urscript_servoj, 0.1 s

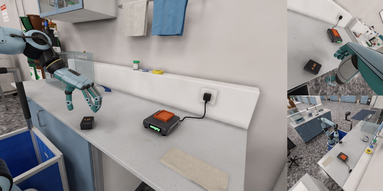R joints -89 -39 14 122 -31 59 56, 332 314 130, 2 0 -100, 72 69 1, 82, tips 18 6 148, 25 105 149, 5 106 149, -15 106 145, -32 106 130. Camera 828 45 366, -56 76 -33, 80 60 5
servoj([-1.5603, -0.6807, 0.2473, 2.1261, -0.5420, 1.0349, 0.9762])
rq_move(72)
set_thumb([0.018, 0.006, 0.148])
set_index([0.025, 0.105, 0.149])
set_middle([0.005, 0.106, 0.149])
set_ring([-0.015, 0.106, 0.145])
set_little([-0.032, 0.106, 0.130])

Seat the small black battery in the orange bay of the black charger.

servoj([-1.6822, -0.6408, 0.2945, 2.1329, -0.5860, 0.9970, 1.1197])
set_thumb([0.017, 0.006, 0.148])
set_index([0.025, 0.105, 0.150])
set_little([-0.033, 0.108, 0.130])
